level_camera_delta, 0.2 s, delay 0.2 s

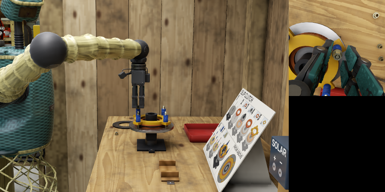R -23 336 1578, 0 100 0, 3 0 100, 25. Base. Camera 512, 0 19 98, 100 -1 0

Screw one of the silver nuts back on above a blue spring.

R500500500500488500500 B500500500
